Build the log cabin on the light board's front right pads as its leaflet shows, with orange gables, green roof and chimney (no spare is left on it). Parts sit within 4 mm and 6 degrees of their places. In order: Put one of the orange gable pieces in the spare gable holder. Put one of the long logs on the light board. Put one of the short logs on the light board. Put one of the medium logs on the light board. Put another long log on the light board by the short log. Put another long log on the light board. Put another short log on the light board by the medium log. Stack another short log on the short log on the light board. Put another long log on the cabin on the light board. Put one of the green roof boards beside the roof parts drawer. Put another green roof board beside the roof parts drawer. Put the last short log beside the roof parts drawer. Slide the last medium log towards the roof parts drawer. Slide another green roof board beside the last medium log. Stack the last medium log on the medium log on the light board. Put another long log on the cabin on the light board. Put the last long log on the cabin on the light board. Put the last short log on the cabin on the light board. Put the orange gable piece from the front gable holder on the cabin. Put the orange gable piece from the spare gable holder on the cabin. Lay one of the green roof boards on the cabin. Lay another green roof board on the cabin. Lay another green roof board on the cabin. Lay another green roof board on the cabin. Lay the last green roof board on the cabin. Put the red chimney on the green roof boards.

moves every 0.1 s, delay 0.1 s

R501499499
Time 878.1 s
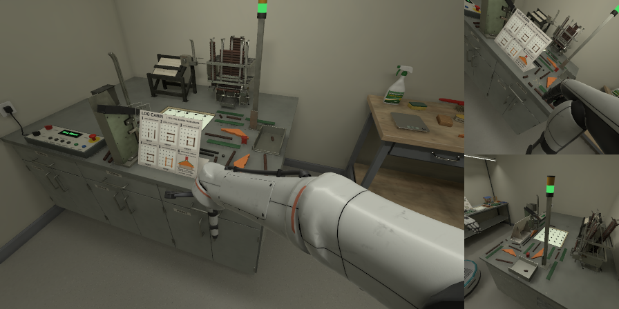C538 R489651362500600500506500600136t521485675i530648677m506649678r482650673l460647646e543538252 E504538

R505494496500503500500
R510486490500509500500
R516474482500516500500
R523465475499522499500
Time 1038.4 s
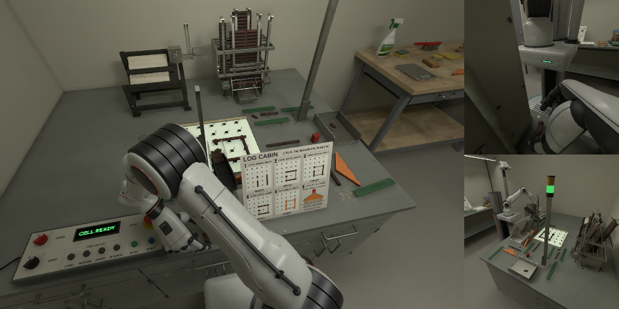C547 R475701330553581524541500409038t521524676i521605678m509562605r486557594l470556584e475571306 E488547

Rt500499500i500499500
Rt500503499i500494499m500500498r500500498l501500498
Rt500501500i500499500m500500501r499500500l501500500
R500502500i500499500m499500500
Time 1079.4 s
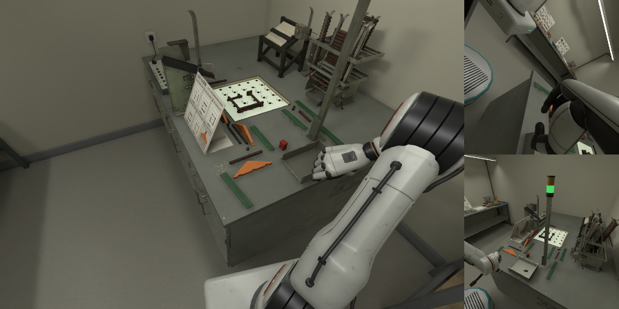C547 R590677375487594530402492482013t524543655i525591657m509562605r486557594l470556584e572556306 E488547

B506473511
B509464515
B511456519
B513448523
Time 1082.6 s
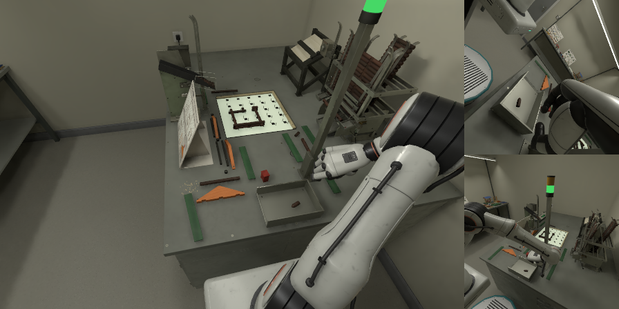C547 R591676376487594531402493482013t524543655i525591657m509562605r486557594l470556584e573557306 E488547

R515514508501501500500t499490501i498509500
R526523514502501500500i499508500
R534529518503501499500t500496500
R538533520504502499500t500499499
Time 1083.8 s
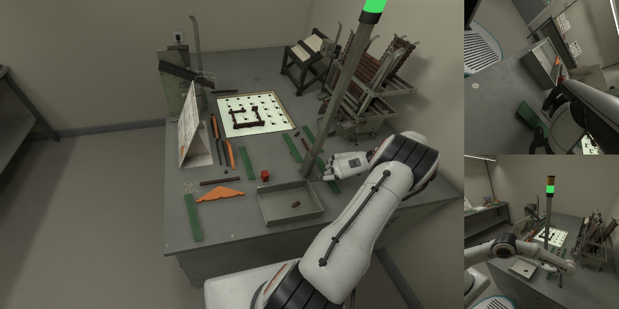C547 R617706397493593536401499483027t523533654i524600657m509562605r486557594l470556584e591591322 E488547

hold
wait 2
R499499500
R498499500
hold
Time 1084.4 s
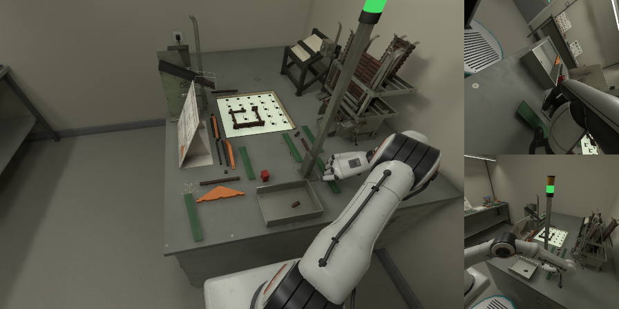C547 R617706397493593537401500484027t523533654i524600657m509562605r486557594l470556584e591590322 E488547

hold
hold
R499505501
R499511502501500500500
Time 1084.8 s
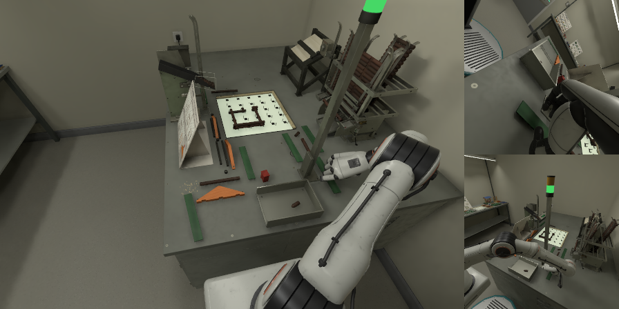C547 R617706397494593537401500484027t523533654i524600657m509562605r486557594l470556584e591590322 E488547

R499514501
R499511500
R499508499
R500505499
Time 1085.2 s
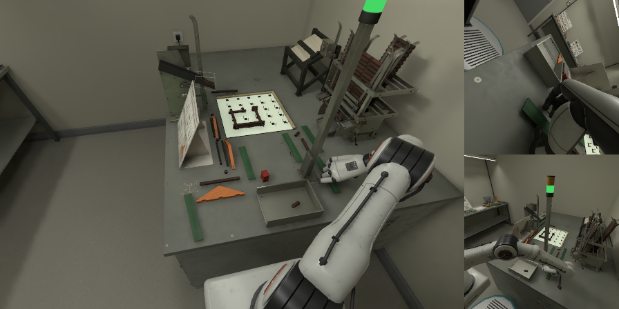C547 R616712398493593537401499484027t523533654i524600657m509562605r486557594l470556584e592594323 E488547

hold
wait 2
Rt501507500i501495500
R499500499
Ri501495500
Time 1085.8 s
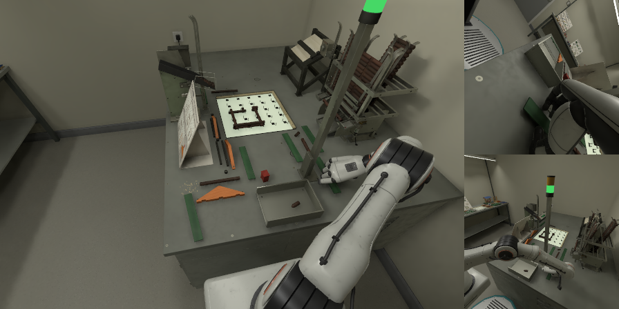C547 R617713398493592538401499484022t524536654i524598656m509562605r486557594l470556584e592595324 E488547

Ri500495500
Ri500495500
Rt500501500i500495500
Rt499498500i500499500
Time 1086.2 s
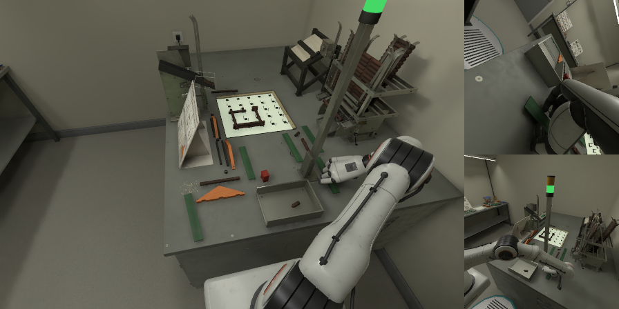C547 R617713398493592538401499484017t524540654i524594656m509562605r486557594l470556584e592595324 E488547

Rt500501499i501498499m500499497r500500497l501500498
Rt500504498i501496498m500499495r500500496l501501496
Rr500500496
R503500494500499499500t501506499i501495499m500500495r500500496l501501496
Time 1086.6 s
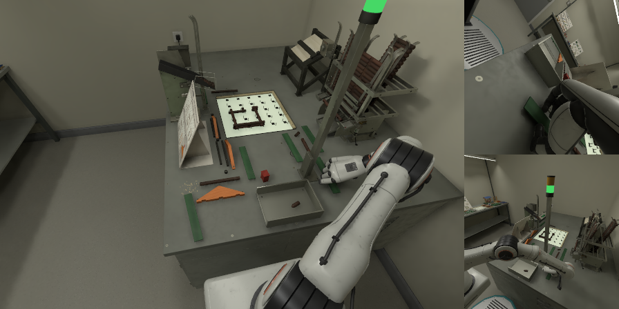C547 R617713398493592538401499484016t524540654i525592656m509561601r486557591l470556582e592595323 E488547

R509499484500496499500m500500496r500500496l501501497
R514499476500493500500m500500496r500500496l501501497
R515500473500492500500i501494499m500500496r500501496l500501497
R515500474500492500500t501506498i500494498m500500496r500501496l500500497
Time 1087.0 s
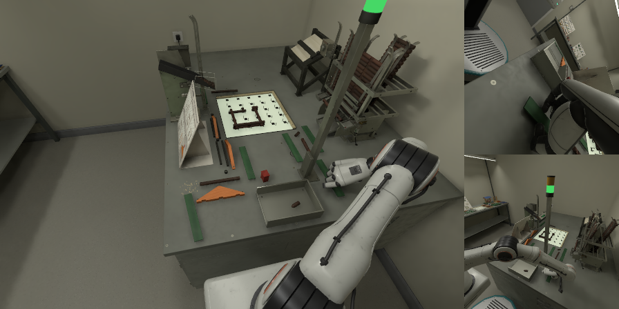C547 R620713392492592537402500478015t524541654i525592656m509562597r486557586l470557578e594595322 E488547

R515500473500492500500m500500496r499501496l500500497
R515501474499493500500m500501496r499501496l500501497
R514500476499494500500
R512500478499494500500
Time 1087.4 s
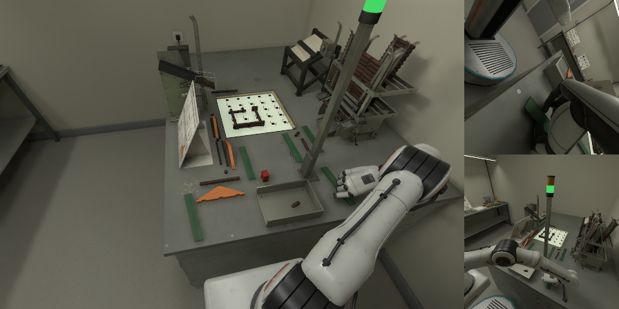C547 R628713380487592537406500466015t524541654i524591656m509562591r486558581l469558574e598596317 E488547

R512501479499493500500m500502498r500502499l500501499
R509500484499495500500
R504500491
Rr499502499
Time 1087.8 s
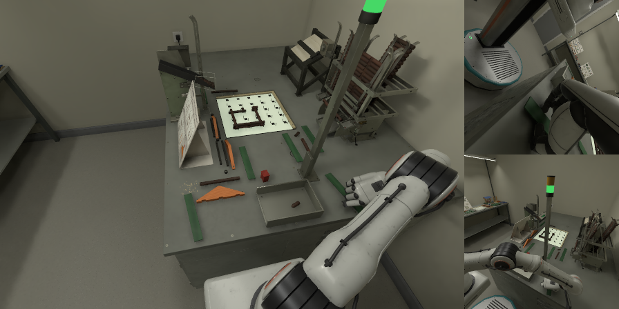C547 R632713373484592535409500459016t524541654i524591656m509564589r486560580l469560573e600597315 E488547

hold
hold
Rt500503499i500497499r501500500
Rt500499500i500499500r500499500
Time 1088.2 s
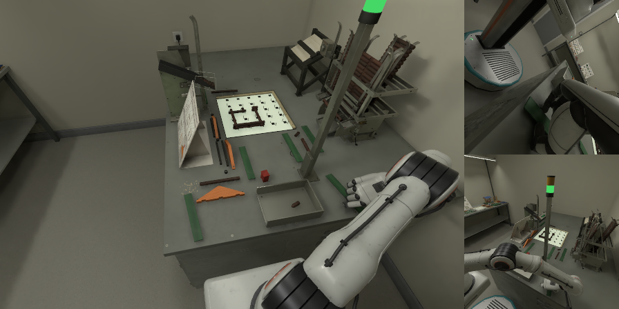C547 R632713372485593534409500459017t524539654i524591656m509564589r486560580l469560572e600597315 E488547

Ri500501500r500499500
Rt500499500i500502500
Rt500498500i500503500
R499500500t500497500i500503500
Rt500493500i499508500m500498506r500500504l501497503
Rt499493501i498508501m500497510r500498505l500498504
Rt499493502i498508501m500498512r500496507l501497508
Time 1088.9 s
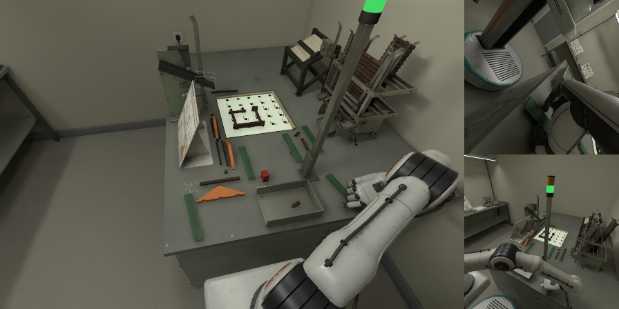C547 R632713372484593534409500459022t524536654i524595656m509564590r486560580l469559573e600598315 E488547

Rt499496501i499505501m500500509r500498508l500499505
Rm500500506
Rt500499500m500500504r500501505l501500502
R499496499t501501500i500499500r500500504l501499505
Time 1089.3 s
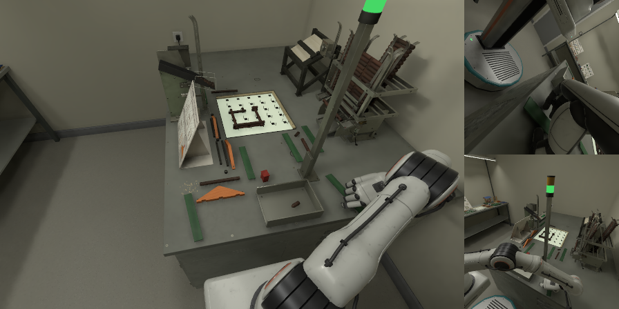C547 R632713372485593534409500459031t523530655i523603656m509562603r486557590l469556580e600598315 E488547

R499489499t501503500i501497500l501499504
R500482501t501506500i501494499m500500497r500500498l501500500
R499478501499499500500t500507499i501493498m500499495r500500496l501501496
R497483504495500499500t500499500i499500500m499500501r500500501l500500501
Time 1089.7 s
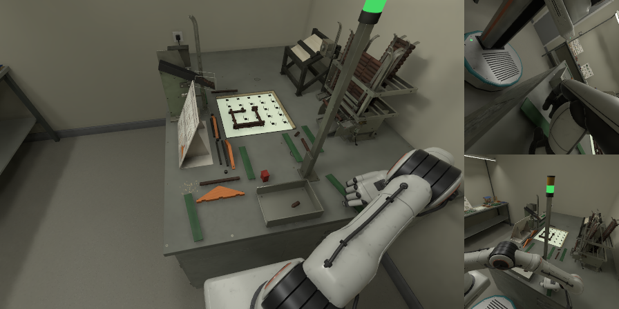C547 R632709373485593535409500459027t524533655i524600656m509562604r486557593l470555584e599595315 E488547

R495492509490500496500t500498500
R492500515486500494500i499503501m500501504r500500503l500500503
R489502520482501493500l501500501
R489502519482501492500
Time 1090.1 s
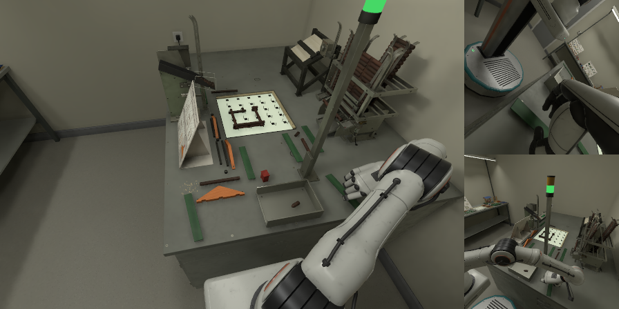C547 R631705376489597522409499459026t524534655i523600656m508562605r486557594l469555584e596596319 E488547

R490503515486501492500
R494502509492501494500
R497500503
hold
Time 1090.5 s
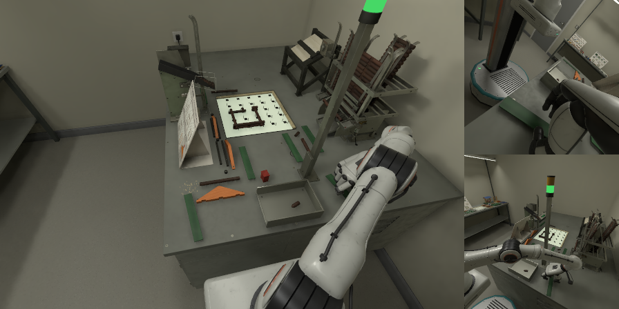C547 R628707381500600500408500461026t524533655i523600656m509562605r486557594l470555585e591605328 E488547

R499499499500500500500
hold
hold
R500505500
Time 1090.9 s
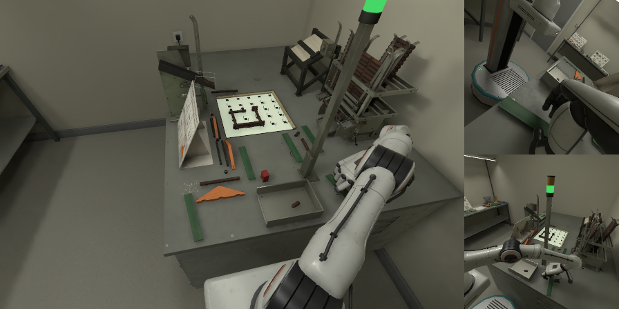C547 R627707381500600500408500461026t524533655i523600656m509562605r486557594l470555585e591605328 E488547

R500512501
R499515501
R499513500
R499509499501499500500
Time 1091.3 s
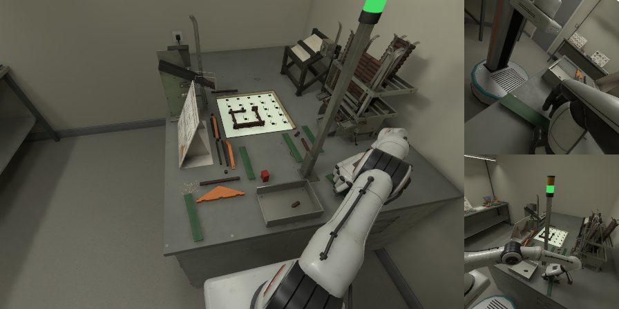C547 R627711382500600500408500461026t524533655i523600656m509562605r486557594l470555585e591609329 E488547

R499505499
hold
R500501499i500500501
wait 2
Rt500506500i500496501
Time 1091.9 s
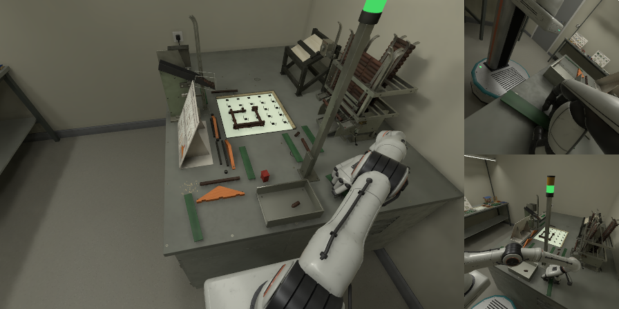C547 R627714382500600500408500460026t524533655i524600656m509562605r486557594l470555585e592611329 E488547

hold
Ri500496501
Rt500503500i500496501
Ri500496501
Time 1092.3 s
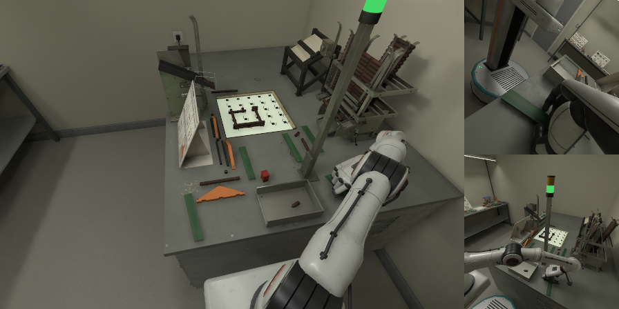C547 R627714382499600500408500460018t524539655i524595656m509562605r486557594l470555585e592611329 E488547

Ri500495501
R500501499t500498500i500499500
Rt500500499i500498499m500500498r500500498l500500499
R500496499t501504498i501497498m500499495r500500496l500500496
R500486499t501505498i501496499r500500496l501500496
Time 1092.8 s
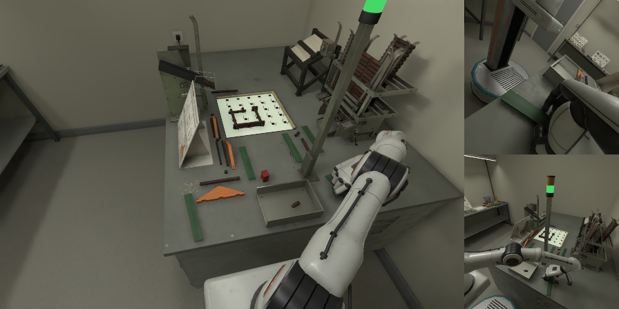C547 R627714382500600500408500460018t524539655i524593656m509562605r486557594l470555584e592611329 E488547

R497476498500499500500t501506498i501495499m500500495r500500496l501501496
R492471495501497501500m500500495r500500496l501501496
R482472490501495502500i500495499r500500496
R471475484501492502500m500500496r500501496l500501497
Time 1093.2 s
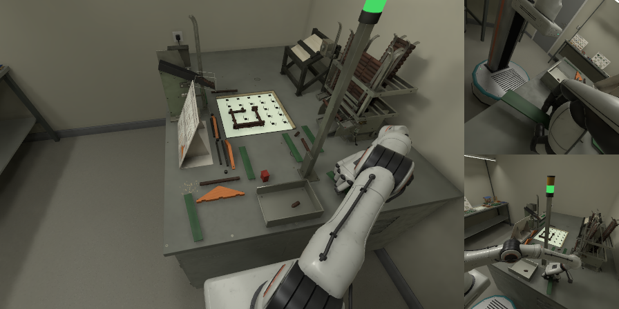C547 R626706381499600501409500458015t524540654i525592656m509562599r486557588l470556579e590603328 E488547

R463478480502489503500t501505499i501494498m500500496r500501496l500501497
R457479477503488503500m500500496r500501496l500501497
R453480476503487503500m500500496r499501496l500501497
R447482475502486502500
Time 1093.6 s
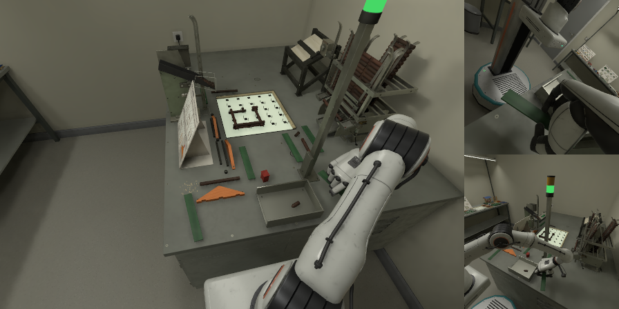C547 R611696374496600506417500445015t525540654i525592656m509561593r486558583l470558575e582580324 E488547

R441485474502486501500m500501497r499502498l500501498
R437489474503485500500
R435492474502484499500m500502498r500502499l500501499
R435495476500483499500
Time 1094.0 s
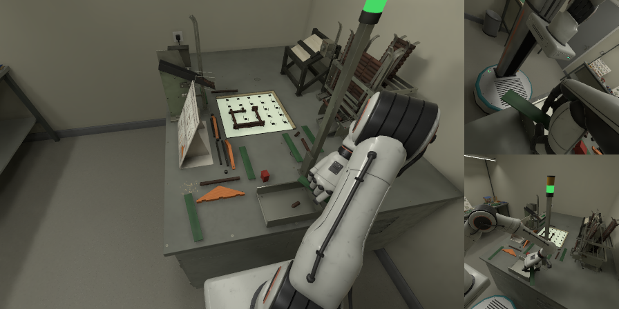C547 R586690364495599511431504428015t525540654i525592656m509562590r486559580l469559573e566560317 E488547

R433498479498482499500r500502499
R433501483497482499500
R432502487495481499500
R432502489495480499500
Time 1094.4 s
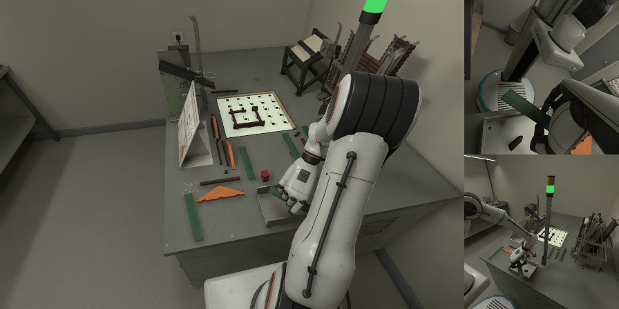C547 R558690355497600509452506412016t525540654i525592656m509564589r486561580l469560572e549550312 E488547

R431502489495480498500
R432502488496481498500
R431502486497481499500
R434503485497481499500
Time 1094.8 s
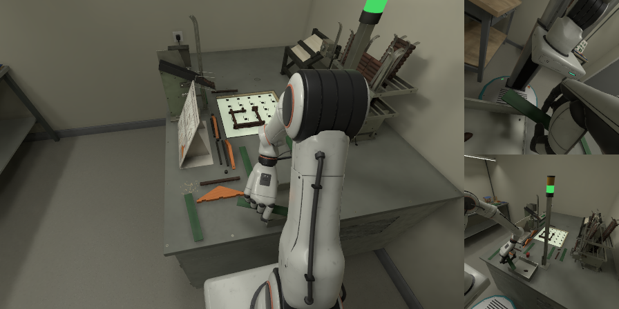C547 R529691350500600502480502402016t525540654i525592656m509564589r486561579l469560572e532549313 E488547

R439506485497482498500
R453513488498484499500
R473524492500486501500
R492530496501489504500
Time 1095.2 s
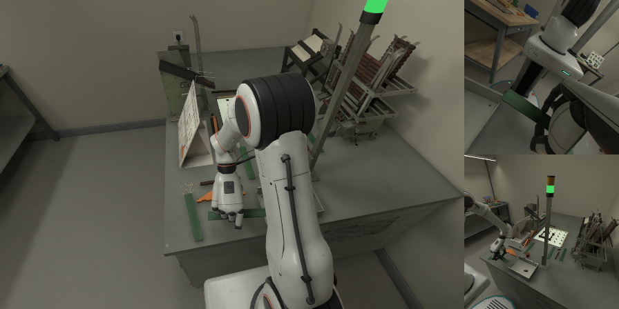C547 R502695344505600499511499401016t525540654i525592656m509564589r486561579l469560572e513554316 E488547

R505528499501494506500
R509518500501497505500
R506507499
hold
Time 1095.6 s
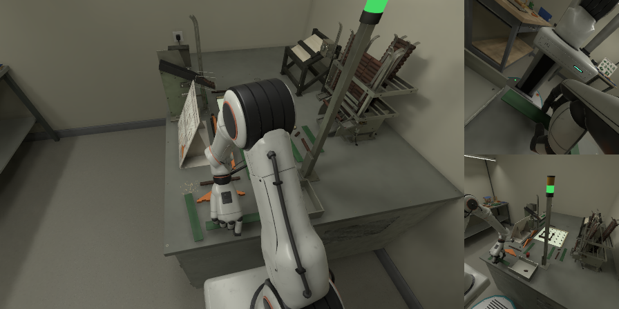C547 R502705343500600500519500402016t525540654i525592656m509564589r486561579l469560572e512557319 E488547

R500499500
hold
R500503500
R500508500
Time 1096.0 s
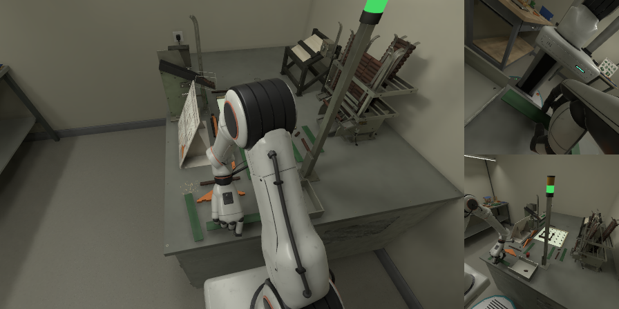C547 R502706344499600501519501402016t525540654i525592656m509564589r486561579l469560572e512557320 E488547

R500512500500499500500
R500513500
R501511499
R501509499
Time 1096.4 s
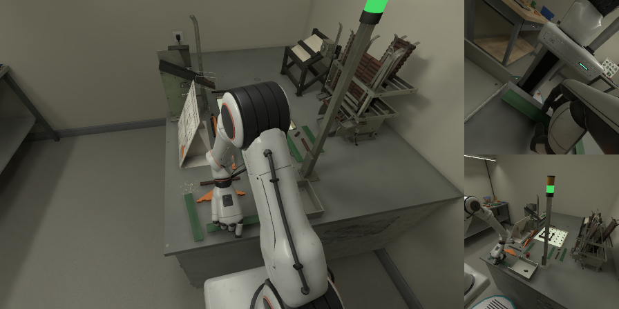C547 R502711344500600500520500402016t525540654i525592656m509564589r486561579l469560572e511560322 E488547

R501505499
hold
hold
R501500499
hold
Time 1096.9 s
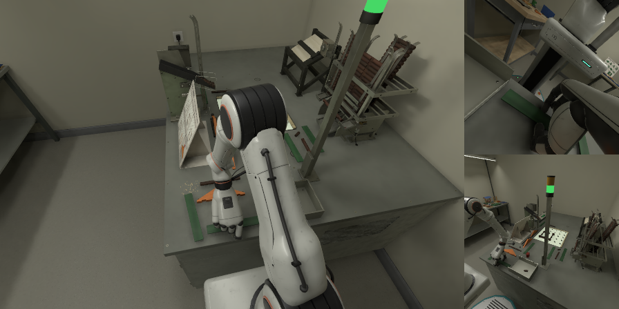C547 R502713344500600500520500402016t525540654i525592656m509564589r486561579l469560572e510562324 E488547

Rt500503500i501497499
Rt500501500i500499500
Rt500499500i500501500
Rt500498499i500502500
